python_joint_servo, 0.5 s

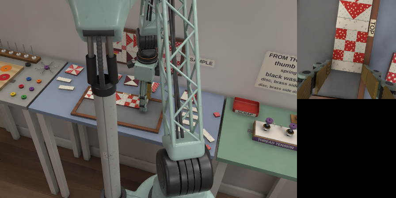R joints -29 27 133 0 20 -64, 497 264 38, 0 0 -100, 100 6 0, 77. Torso joints 57. Base. Camera -488 -31 972, 72 20 -67, 30 -95 3
arm.servo_j([-0.515, 0.471, 2.324, 0.000, 0.345, -1.117])
arm.gripper.move(0.077)
torso.move(0.057)
base.move(0.000, 0.000, 0.000)

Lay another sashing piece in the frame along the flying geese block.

arm.servo_j([-0.512, 0.452, 2.320, 0.001, 0.370, -1.119])
arm.gripper.move(0.042)
